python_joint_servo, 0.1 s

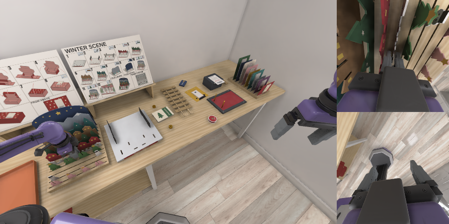R joints 170 65 30 118 -22 -114 75, 400 -320 360, 0 0 -100, 0 -100 0, 94. L joints 63 97 89 102 -73 -73 -25, 361 534 37, 0 0 -100, -78 -62 0, 13. Torso joints 787. Base. Camera 128 13 702, 67 11 -74, 16 -99 0
right.servo_j([2.969, 1.129, 0.516, 2.052, -0.380, -1.995, 1.313])
right.gripper.move(0.094)
left.servo_j([1.096, 1.691, 1.554, 1.789, -1.268, -1.276, -0.437])
left.gripper.move(0.013)
torso.move(0.787)
base.move(0.000, 0.000, 0.000)

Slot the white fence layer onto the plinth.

left.servo_j([1.096, 1.690, 1.554, 1.787, -1.267, -1.277, -0.438])
left.gripper.move(0.000)
